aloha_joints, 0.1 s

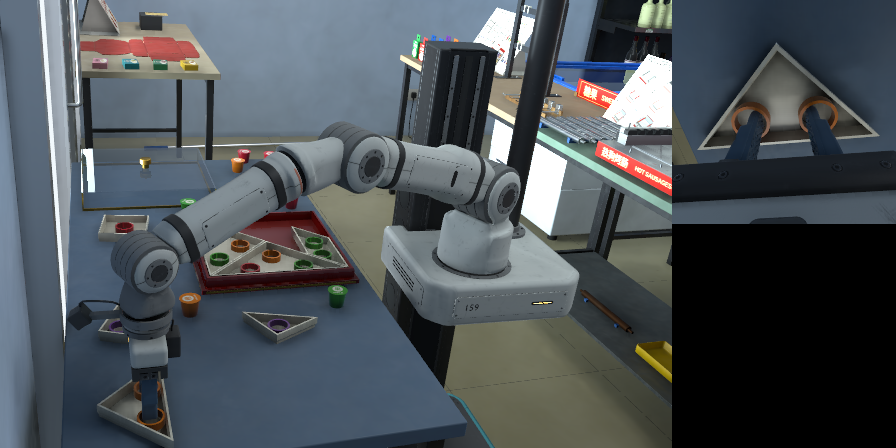R joints 63 66 43 0 71 24, 392 -663 800, 0 0 -100, -100 -4 0, 44. Torso joints 415. Base. Camera 1274 -683 1478, -87 27 -40, 26 96 9
[1.107, 1.156, 0.757, -0.002, 1.234, 0.427, 0.40, 0.415, 0.000, 0.000, 0.000]

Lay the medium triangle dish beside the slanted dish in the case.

[1.107, 1.156, 0.757, -0.002, 1.234, 0.427, 0.29, 0.415, 0.000, 0.000, 0.000]
